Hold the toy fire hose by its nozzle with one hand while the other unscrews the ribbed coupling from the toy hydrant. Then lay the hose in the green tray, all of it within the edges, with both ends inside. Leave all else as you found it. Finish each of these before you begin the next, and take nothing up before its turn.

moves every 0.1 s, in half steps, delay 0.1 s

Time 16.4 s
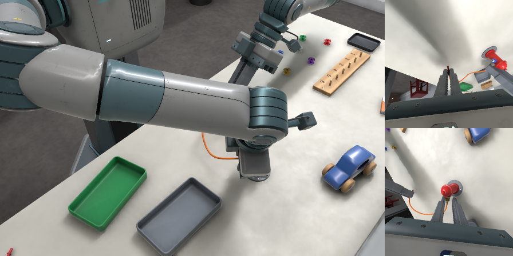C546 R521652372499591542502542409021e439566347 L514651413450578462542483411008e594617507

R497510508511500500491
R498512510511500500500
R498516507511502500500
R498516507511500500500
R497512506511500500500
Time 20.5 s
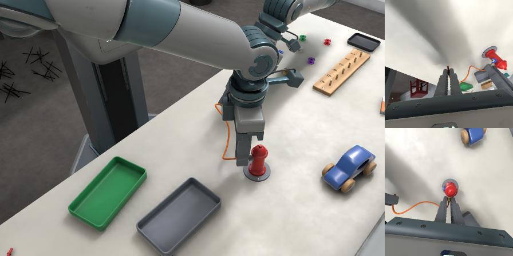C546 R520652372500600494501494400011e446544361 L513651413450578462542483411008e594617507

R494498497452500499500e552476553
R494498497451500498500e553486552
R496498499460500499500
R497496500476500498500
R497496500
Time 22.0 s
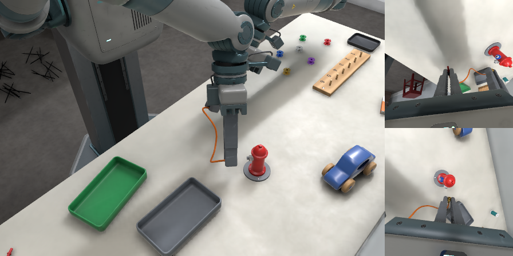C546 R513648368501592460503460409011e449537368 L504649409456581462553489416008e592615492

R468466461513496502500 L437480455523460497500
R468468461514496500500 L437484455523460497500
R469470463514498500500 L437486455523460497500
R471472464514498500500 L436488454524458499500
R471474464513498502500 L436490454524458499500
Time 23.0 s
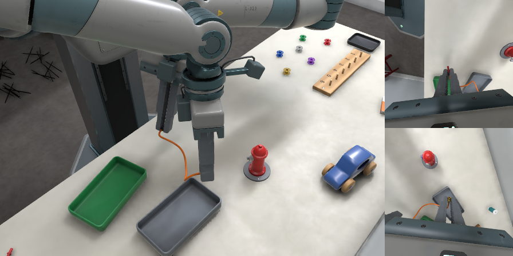C546 R500636350501598481508481402011e419539353 L475644388480595475593511466008e561597438

R471484470513496502500 L438500451523460497500
R471490470514496503500e478516486 L440506450523458497500e413480437
R471494470514496503500e468526478 L440510450521458499500
R471500470513498502500e466530477 L440516450521460499500
R471504473514496500500e468534475 L441520451521460499500
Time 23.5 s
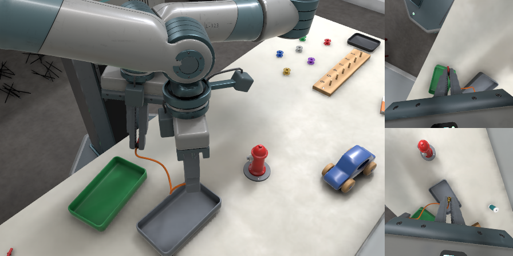C546 R494634344500600491511491401011e412542350 L463645377487598487599512496008e545593426

R472506474511496500500 L447522454520462500500
R475506480511498500500 L454518461517468500500
L471512476510480499500
R493500496 L485504490504490499500
hold
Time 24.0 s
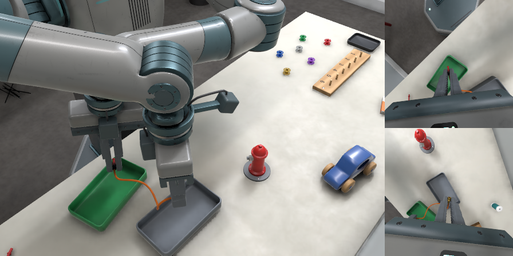C546 R488635338500600500512500401011e406547346 L452650367490599499597510523008e528594417

L500498503
hold
hold
hold
R501498504 L503498503
hold
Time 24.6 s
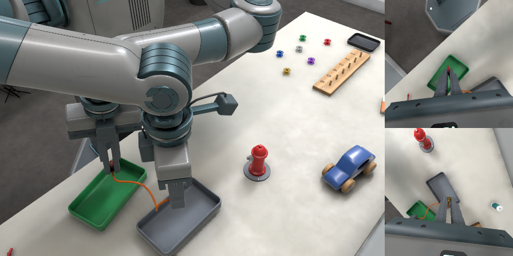C546 R488635338500600500512500401011e405548346 L452650367490600499596510524008e527594417

hold
R501498504
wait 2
R501512504500498500500 L500520503
R501528504 L501540504499500501500
R501536504 L501552504
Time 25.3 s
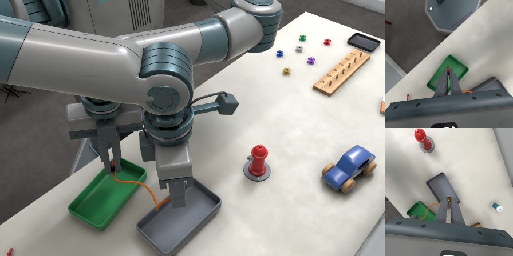C546 R488636338500600500513500401011e406548346 L452651367490600499596510524008e527595417

R501530504 L501544501499498501519
R501516504 L500528503
hold
hold
L500496503
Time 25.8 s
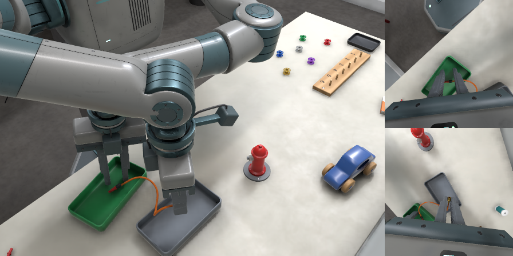C546 R488642338500600500513500401011e407550344 L452659367489599498596511525027e528600417

L500484503
L500468503
R500498503 L500450503
L500438503
L500434503
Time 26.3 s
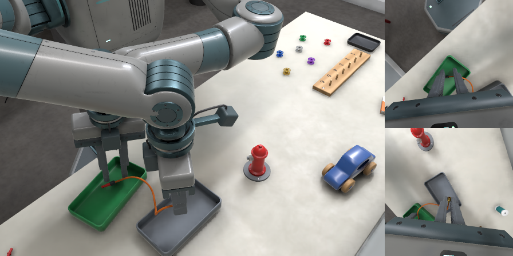C546 R488642338500600500513500401011e407551344 L452655367489599498596511525027e528598417

L500438503
L500458503
hold
hold
L501498501
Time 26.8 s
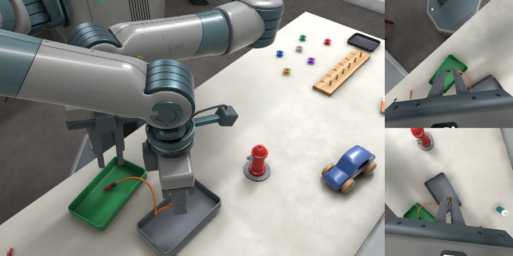C546 R488642338500600500513500401011e407551344 L452644367489599498596511525027e527592417

hold
R499494504500498500500 L500496508
R490480513500492500500 L501492541e518492507
R478460524500484500500 L500484581
R466438536500478500500 L501478613
R457424545500472500500 L501476630
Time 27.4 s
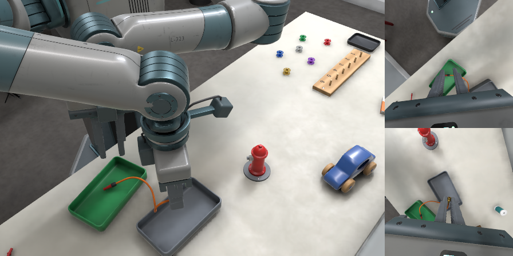C546 R486638340500600500519500402011e405549345 L452643375490599498596511525027e530590418

R451422547500468503500e449466516 L501474633
R448424550500466503500e449468516 L501476633
R441436557500466503500e443474516 L502476626
R434450564501466501500e438484513 L503480612
R427466568501466501500e432494510 L500486575
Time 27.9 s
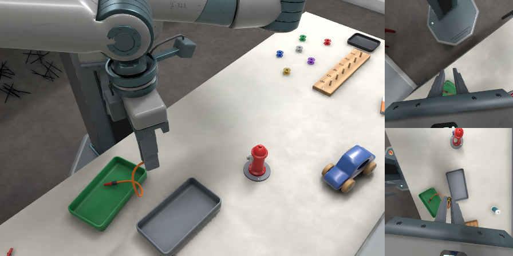C546 R475623351500600499542499409011e392542348 L452638403489599497596511525027e540588423

R424484568501468501500e433502506 L499492540
R428508567501470501500e441512502
R438532560501474501500e455520497
R458558543501482501500e478528488
R478574524e496534482
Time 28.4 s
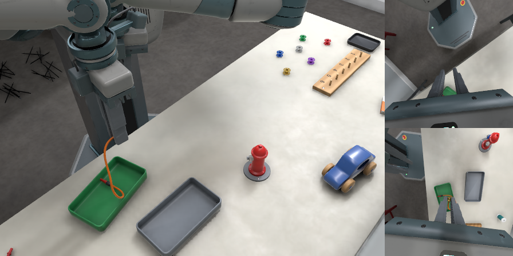C546 R460623365500600499562499422011e378543350 L452637410489599498596511525027e541586424

R493576513e510532479
R498564507
R500540506
hold
hold
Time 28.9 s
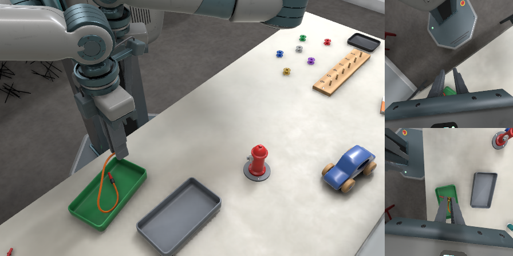C546 R458637367500600500564500423011e379548347 L452637410489599499596511525027e541586424

hold
hold
hold
hold
hold
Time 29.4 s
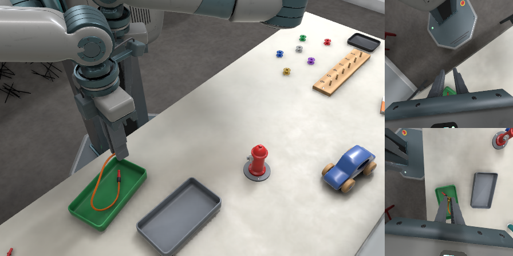C546 R458637367500600500564500423011e379549346 L452637410489599498596511525027e541586424

hold
hold
hold
hold
hold
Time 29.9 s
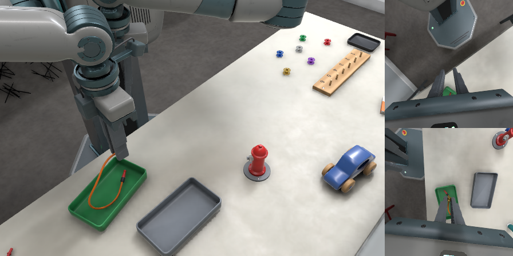C546 R458637367500600500564500423011e379549346 L452637410489599498596511525027e541586424

hold
hold
hold
hold
hold
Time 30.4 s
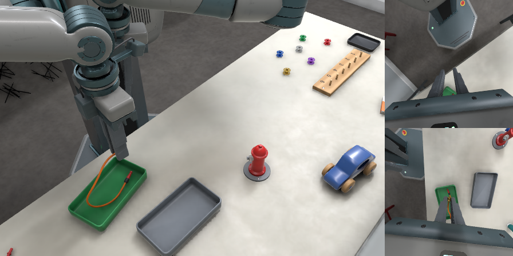C546 R458637367500600500564500423011e379549346 L452637410489599498596511525027e541586424

hold
hold
hold
hold
hold
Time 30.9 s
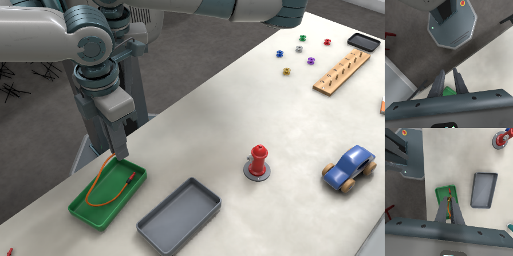C546 R458637367500600500564500423011e379549346 L452637410489599498596511525027e541586424

hold
hold
hold
hold
hold
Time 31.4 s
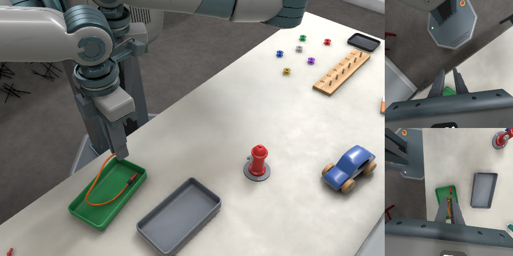C546 R458637367500600500564500423011e379549346 L452637410489599498596511525027e541586424

hold
hold
hold
hold
hold
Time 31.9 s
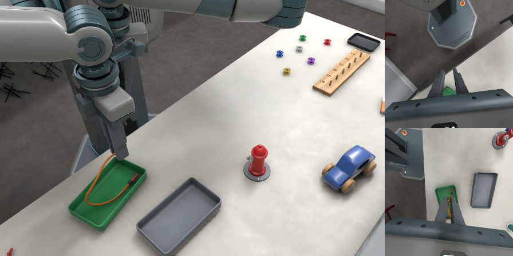C546 R458637367500600500564500423011e379549346 L452637410489599498596511525027e541586424

hold
hold
R493522507500496500500
R486546514500490500500
R481560518500488500500
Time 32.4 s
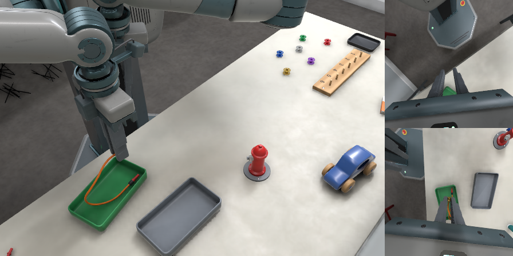C546 R457639367500600500565500424011e379549346 L452637410489599498596511525027e541586424

R481560518500488500500e502530487
R486548517500490500500e500524489
R488538514500492500500e503518492
R493522510
hold
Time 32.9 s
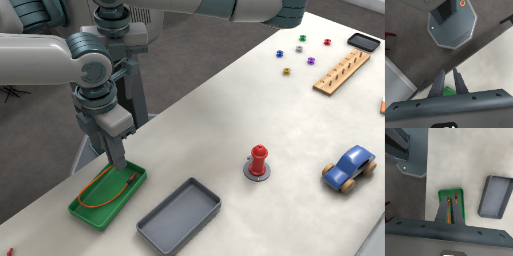C546 R454651370500600500570500429011e379555344 L452637410489599498596511525027e541586424

R499500504500498500500
hold
hold
hold
hold
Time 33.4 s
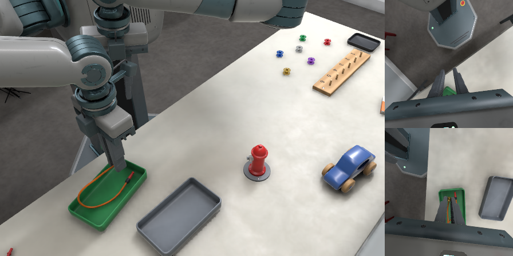C546 R454651371500600500571500430011e379556343 L452637410489599498596511525027e541586424

hold
hold
hold
hold
R499504504500486500500
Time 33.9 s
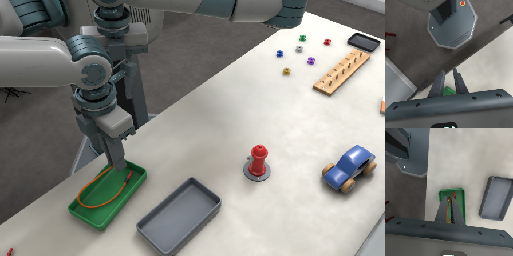C546 R454651371500600500571500430011e379556343 L452637410489599498596511525027e541586424

R499508504500472500500
R497516506499464499500
R499520504499464499500
R499526504500472500500
R500526503500480500500
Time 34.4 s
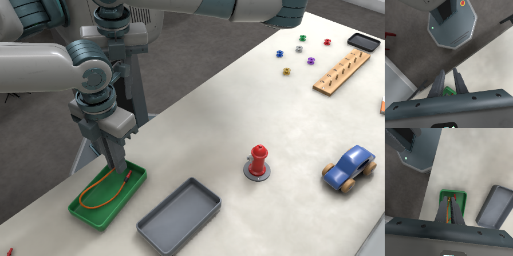C546 R453655371500600500584500446011e379558342 L452637410489599498596511525027e541586424

R500518503
hold
R500502503500498500500
hold
hold
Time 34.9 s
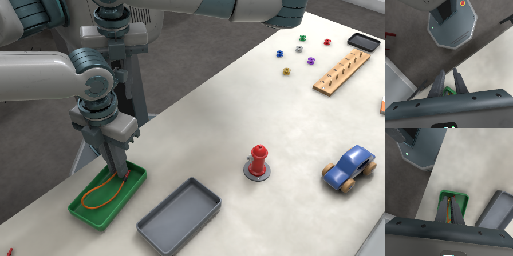C546 R453658371500600500588500452011e380561341 L452637410489599498596511525027e541586424

hold
hold
hold
hold
hold
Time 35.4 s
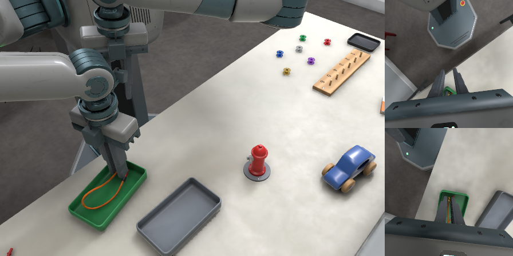C546 R453658371500600500588500452011e380561341 L452637410489599498596511525027e541586424

hold
hold
R506492497504506510500e527486502
R511486495508512520500
R517486492512518527500
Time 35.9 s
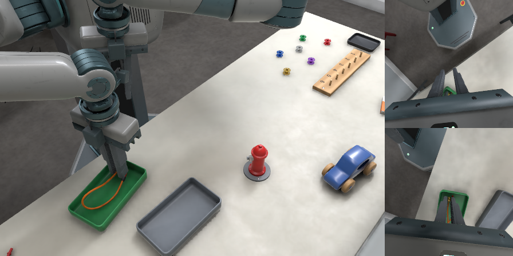C546 R454657371497600502587503450011e381560341 L452637410489599498596511525027e541586424

R517492492512518530500
R517498492512520530500
R517500492511520528500
R517500492511520528500
R516500493510518527500
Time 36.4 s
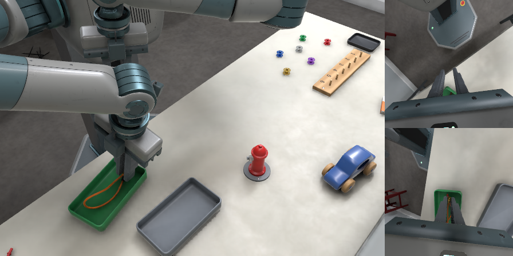C546 R457657368476596513575527440011e396558341 L452637410489599498596511525027e541586424

R511500497505512520500
hold
hold
hold
hold
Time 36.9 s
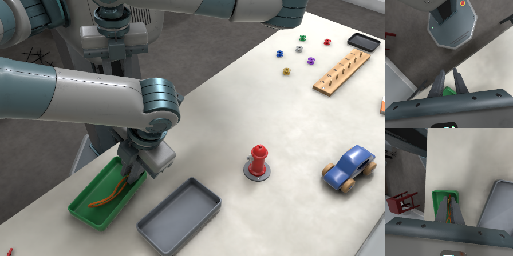C546 R459657367467593519568537436011e405559341 L452637410489599498596511525027e541586424

R501498501
hold
hold
hold
hold
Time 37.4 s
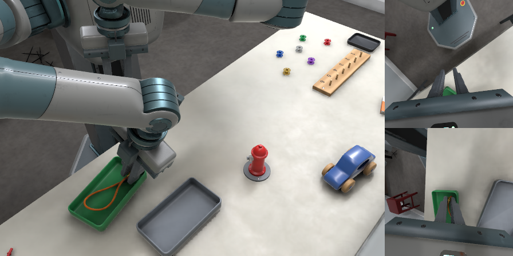C546 R459657367467593518568537436011e405559341 L452637410489599498596511525027e541586424

hold
hold
hold
hold
hold
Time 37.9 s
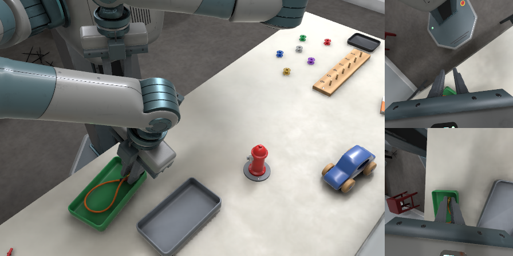C546 R459657367467593518568537436011e405559341 L452637410489599498596511525027e541586424

hold
hold
hold
hold
hold
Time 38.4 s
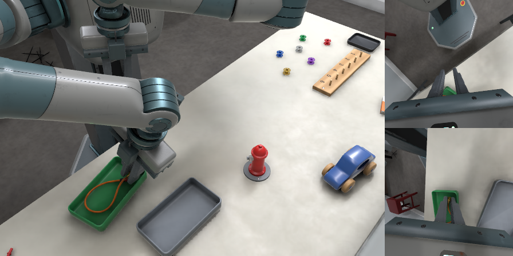C546 R459657367467593518568537436011e405559341 L452637410489599498596511525027e541586424

hold
hold
hold
hold
hold
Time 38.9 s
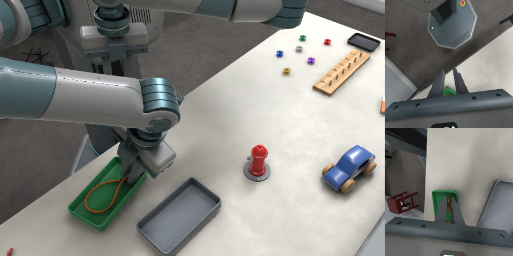C546 R459657367467593518568537436011e405559341 L452637410489599498596511525027e541586424

hold
R497504503496500490500e477512494
R497508503492502483510e459524490
R497506503493502484500e459524490
hold
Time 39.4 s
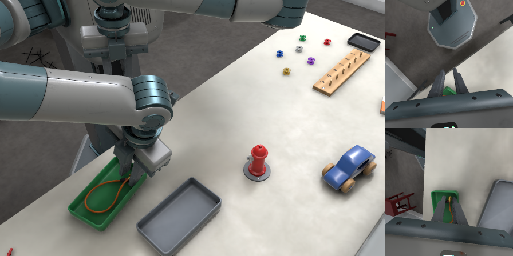C546 R459658367473595516569531435021e402561340 L452637410489599498596511525027e541586424

hold
hold
R503486500
R506472497
R511454495
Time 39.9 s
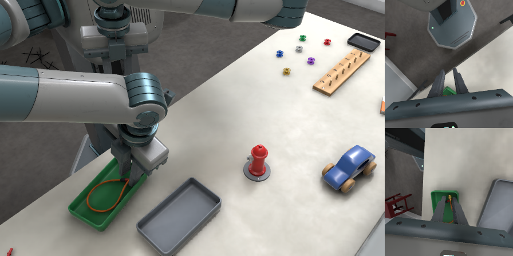C546 R459657367475596515570529434021e399562339 L452637410489599498596511525027e541586424

R517440495
R526424489
R533410485e515460516
R543404478e527456519
R550402474e534458520
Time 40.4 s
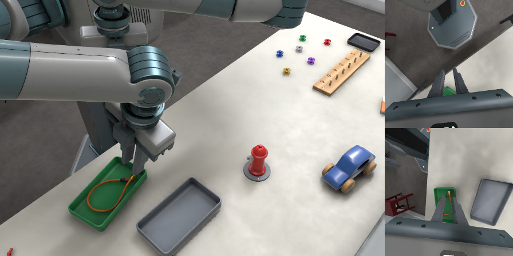C546 R464642364475596515570529434021e400556341 L452637410489599498596511525027e541586424

R553412471e539466518
R547424474
R531450483
hold
hold
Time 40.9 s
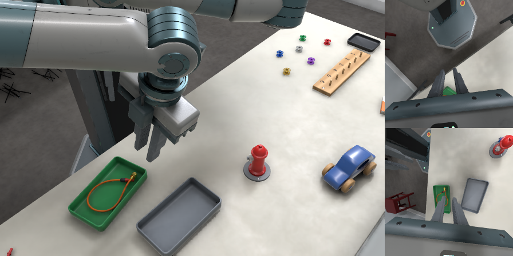C546 R474626359475596516570529434021e406548345 L452637410489599498596511525027e541586424

hold
hold
hold
hold
hold
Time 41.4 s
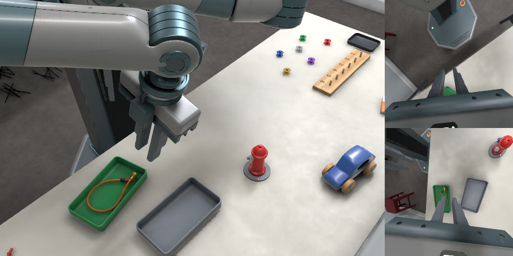C546 R474626358475596515570529434021e407548345 L452637410489599498596511525027e541586424

hold
hold
hold
hold
hold
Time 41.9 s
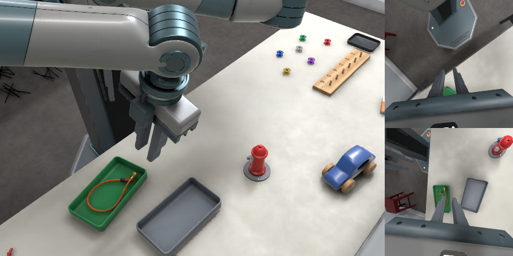C546 R474626358475596515570529434021e407548345 L452637410489599498596511525027e541586424

done
